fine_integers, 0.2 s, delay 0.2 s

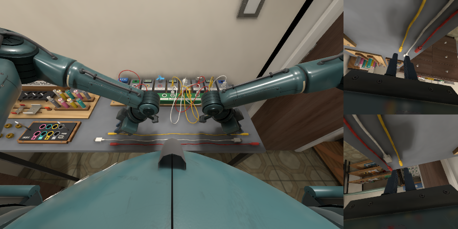R 364 -271 55, 0 -71 -70, 100 0 0, 17. L 365 217 53, 0 71 -70, -100 1 0, 17. Base. Head 0 52. Camera 105 0 476, 62 0 -79, 0 -100 0
36439,-27098,5483,17582,17550,-7297,1669,36547,21695,5329,-17494,17620,7316,1681,0,0,0,22,9057

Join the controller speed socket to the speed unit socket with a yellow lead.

36464,-30016,3314,17607,17539,-7280,1669,36616,24585,3216,-17523,17616,7280,1681,-5,3,0,23,9054
